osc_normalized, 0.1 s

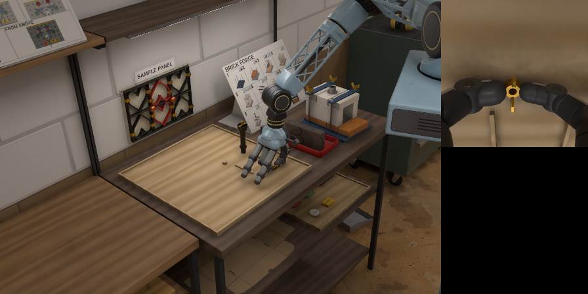R 594 -191 14, 2 6 -100, 36 93 6, 13, tips 0 -21 158, 30 121 160, 0 15 161, -30 124 157. Base. Camera 59 1307 1052, 38 -77 -51, -91 -42 -5

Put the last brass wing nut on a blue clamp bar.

[0.000, 0.000, 0.009, 0.000, 0.000, 0.000, 1.00, 0.000, 0.000, 0.000, 0.000, -0.025, 0.025, 0.000, 0.000, 0.000, 0.000, -0.012, 0.013, 0.000, 0.000, 0.000]
